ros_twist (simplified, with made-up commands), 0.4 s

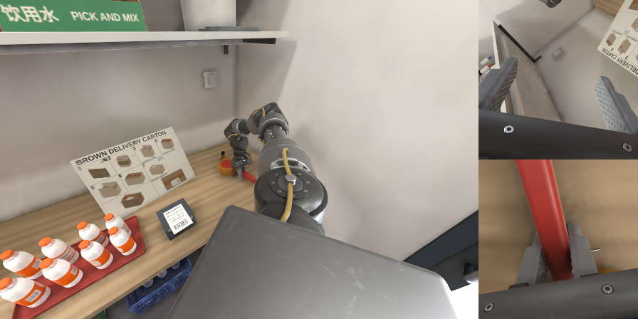R 317 -728 14, -13 5 -99, 39 92 0, 22. L 576 -35 465, -23 -95 -22, 76 -3 -64, 84. Base. Head -68 38. Camera 82 -81 661, 29 -73 -61, -93 -37 0

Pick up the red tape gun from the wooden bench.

right_twist: {linear: {x: 0.000, y: -0.001, z: 0.114}, angular: {x: 0.00, y: 0.00, z: 0.00}}
right_gripper: {position: 0.000}
left_twist: {linear: {x: 0.000, y: 0.000, z: 0.000}, angular: {x: 0.00, y: 0.00, z: 0.00}}
left_gripper: {position: 0.084}
cmd_vel: {linear: {x: 0.000, y: 0.000}, angular: {z: 0.000}}
head: {pan: 0.00, tilt: 0.00}
